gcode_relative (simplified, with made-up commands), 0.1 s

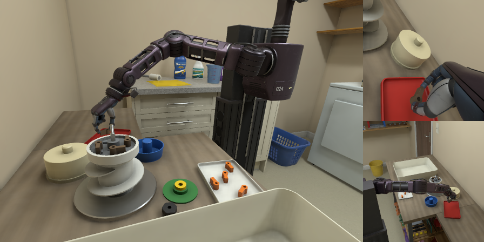R -34 -698 872, 0 0 -100, 31 -95 0, 17, tips 13 19 104, 13 60 105, 5 38 53, -9 36 47, -18 35 42. Base. Camera 645 -721 1139, -85 41 -34, 42 91 4

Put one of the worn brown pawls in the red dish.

G91 G1 X0.0 Y0.0 Z0.0 A0.0 B0.0 C0.0 S2.2
